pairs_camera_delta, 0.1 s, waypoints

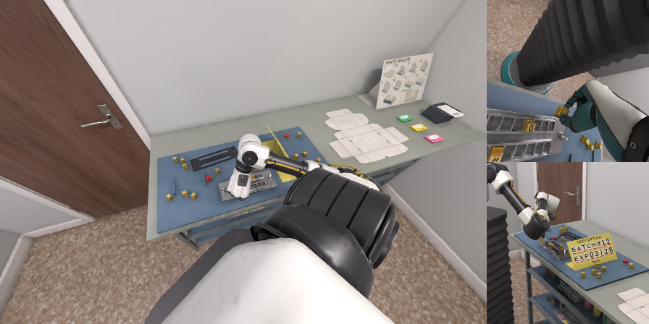R -20 127 652, -25 42 87, -7 89 -45, 4, tips 15 33 124, 16 58 126, 6 45 63, -11 43 56, -22 42 51. Base. Head -46 53. Camera 1548, 0 -60 -80

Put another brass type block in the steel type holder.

position x=-1 y=+0 z=+0 grip=-4 thumb thumb_x=+2 thumb_y=+14 thumb_z=-4 index index_x=+2 index_y=-12 index_z=-4 middle middle_x=+0 middle_y=+0 middle_z=+1 ring ring_x=+0 ring_y=+0 ring_z=+0 little little_x=+0 little_y=+0 little_z=+0 | base forward=+1 left=-35 turn_left=+9.2 | head pan=+0.2 tilt=-0.1
